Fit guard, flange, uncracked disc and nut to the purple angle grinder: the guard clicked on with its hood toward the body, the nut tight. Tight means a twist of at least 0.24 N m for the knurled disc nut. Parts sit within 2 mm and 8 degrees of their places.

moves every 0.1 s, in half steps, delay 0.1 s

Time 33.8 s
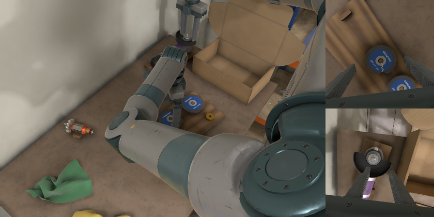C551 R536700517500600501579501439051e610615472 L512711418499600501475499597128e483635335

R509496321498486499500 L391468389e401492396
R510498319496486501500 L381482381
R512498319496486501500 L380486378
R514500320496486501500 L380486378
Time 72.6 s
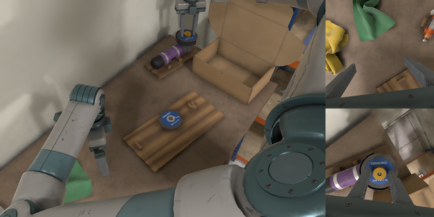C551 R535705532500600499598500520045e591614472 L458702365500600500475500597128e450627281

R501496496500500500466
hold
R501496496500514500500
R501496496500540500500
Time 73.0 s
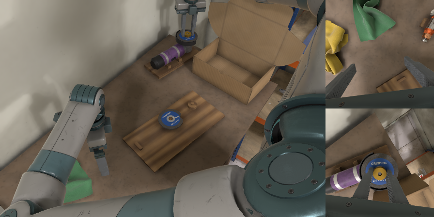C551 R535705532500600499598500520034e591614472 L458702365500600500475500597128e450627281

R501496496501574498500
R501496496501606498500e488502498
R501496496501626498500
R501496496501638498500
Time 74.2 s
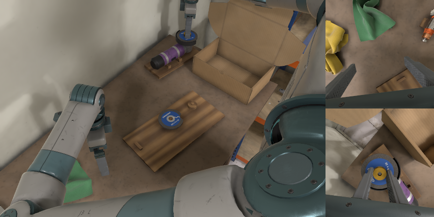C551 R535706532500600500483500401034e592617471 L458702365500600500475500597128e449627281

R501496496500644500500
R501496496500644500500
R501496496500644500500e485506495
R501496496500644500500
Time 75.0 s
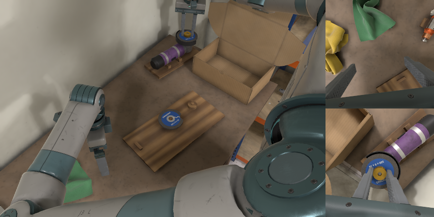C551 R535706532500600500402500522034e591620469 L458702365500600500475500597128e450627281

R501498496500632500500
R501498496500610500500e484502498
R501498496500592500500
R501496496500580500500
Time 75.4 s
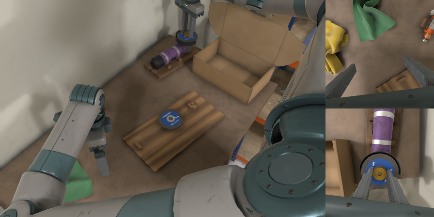C551 R535706532500600500444500583034e590622467 L458702365500600500475500597128e450627281

R501496496500564500500
R501496496500540500500
hold
hold
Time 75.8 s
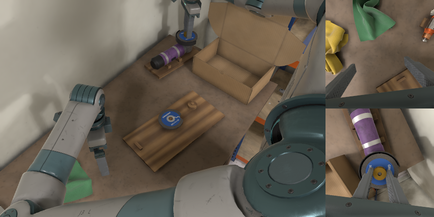C551 R535706532500600500478500598034e590623467 L458702365500600500475500597128e449627281

hold
hold
R501496496500524500500
R501498496500544500500
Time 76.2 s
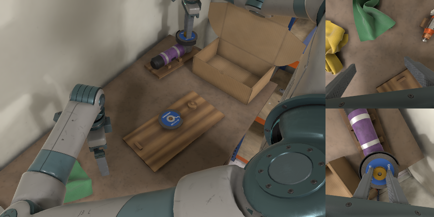C551 R535706532500600500481500598033e590623467 L458702365500600500475500597128e449627281

R501498496500542500500
R501498496500526500500
hold
hold
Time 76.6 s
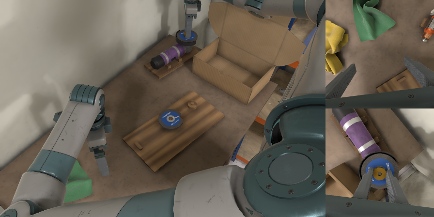C551 R535706532500600500500500600033e589623467 L458702365500600500475500597128e449627281

hold
R501498496500504500527
hold
hold
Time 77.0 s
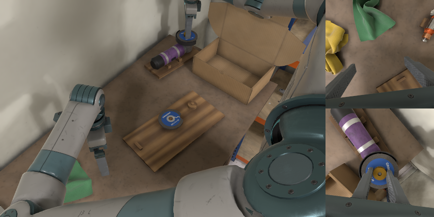C551 R535706532500600500501500600051e589623467 L458702365500600500475500597128e449627281

hold
R501492496
R501480496
R501462496
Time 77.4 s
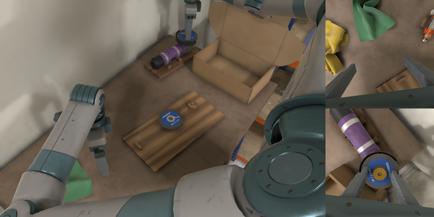C551 R535706532500600500502500600060e589623467 L458702365500600500475500597128e449627281

R503434497
R503412497
R503396497
R501396496
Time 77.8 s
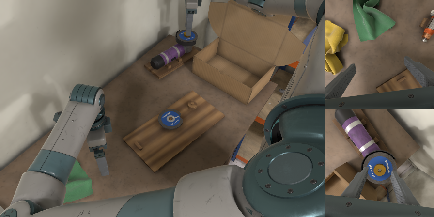C551 R535698532500600500502500600060e592621468 L458702365500600500475500597128e449627281

R501412496
R501434496
R501460496
hold
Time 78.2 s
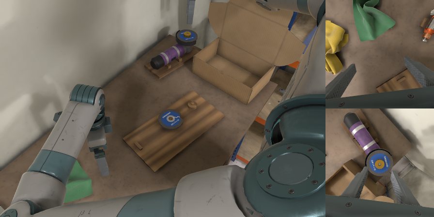C551 R535683532500600500502500600060e596617471 L458702365500600500475500597128e449627281

R501492496501500498500
hold
hold
hold
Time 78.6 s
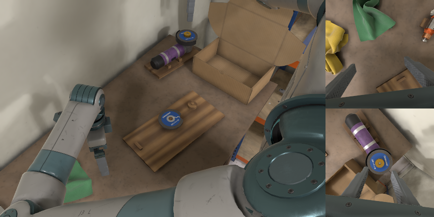C551 R535681532500600500502500600060e596617471 L458702365500600500475500597128e449627281

hold
hold
hold
hold
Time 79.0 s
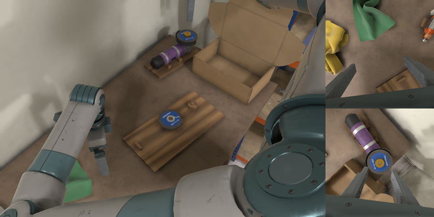C551 R535681532501600500502500600060e596617471 L458702365500600500475500597128e449627281

hold
hold
R501496496
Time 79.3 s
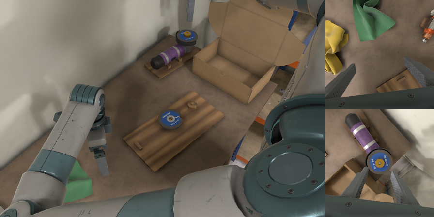C551 R535681532501600500502500600060e596617471 L458702365500600500475500597128e449627281

done
